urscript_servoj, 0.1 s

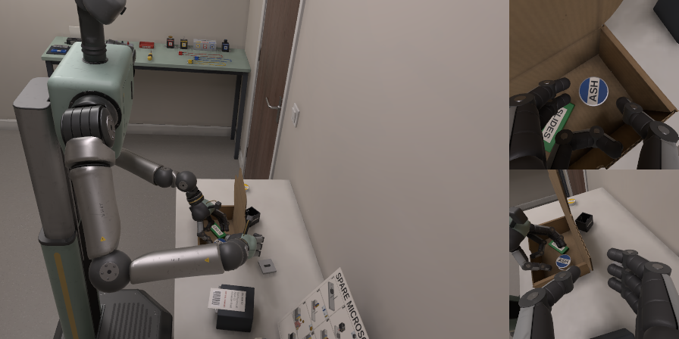R joints 10 46 -11 96 -68 5 117, 516 -214 193, 28 77 -58, 94 -35 -1, 36, tips 0 -28 145, 23 26 146, 0 26 146, -23 26 146. L joints -16 -4 -35 105 16 -56 65, 431 -59 66, 49 -33 -81, -60 -80 -4, 62, tips 0 40 145, 23 -40 147, 0 -40 147, -23 22 97. Torso joints 941. Base. Camera 314 -1155 1158, 17 80 -58, 99 -12 12
servoj([0.1799, 0.8067, -0.1955, 1.6743, -1.1896, 0.0885, 2.0489]) # right
rq_move(182) # right
set_thumb([0.000, -0.028, 0.145]) # right
set_index([0.023, 0.026, 0.146]) # right
set_middle([0.000, 0.026, 0.146]) # right
set_ring([-0.023, 0.026, 0.146]) # right
servoj([-0.2709, -0.0626, -0.6029, 1.8321, 0.2836, -0.9794, 1.1337]) # left
rq_move(130) # left
set_thumb([0.000, 0.040, 0.145]) # left
set_index([0.023, -0.040, 0.147]) # left
set_middle([0.000, -0.040, 0.147]) # left
set_ring([-0.023, 0.022, 0.097]) # left
set_torso([0.941])
set_base([0.000, 0.000, 0.0000])

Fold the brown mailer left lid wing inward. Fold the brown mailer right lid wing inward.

servoj([0.1808, 0.8065, -0.1960, 1.6729, -1.1897, 0.0885, 2.0485]) # right
rq_move(183) # right
set_index([0.023, 0.027, 0.146]) # right
servoj([-0.3898, -0.0109, -0.5825, 1.9940, 0.2231, -0.9279, 1.1478]) # left
rq_move(131) # left
set_thumb([0.000, 0.039, 0.145]) # left
set_ring([-0.023, 0.021, 0.097]) # left
set_base([0.000, 0.000, -0.0001])
